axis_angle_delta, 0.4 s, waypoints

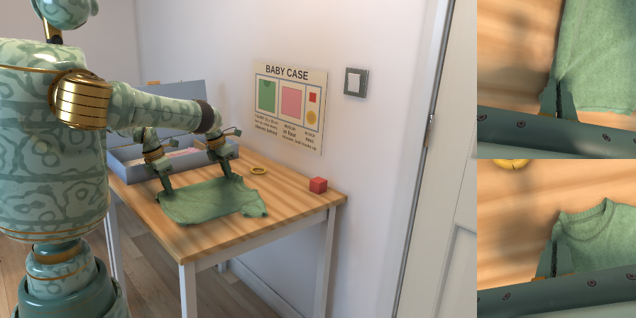R 591 6 40, 26 -15 -95, -3 -99 15, 4. L 358 12 40, 24 -16 -96, -4 -99 16, 4. Base. Camera -121 -1056 592, 54 76 -36, 81 -58 0

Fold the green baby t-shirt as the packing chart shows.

right position: 0.0 1.7 -1.0; rotation: -0.95 0.29 0.07 0.6; gripper: 0.6
left position: 0.0 1.6 -1.0; rotation: -0.98 0.22 -0.03 0.7; gripper: 0.3
base: 0.0 0.0 0.0
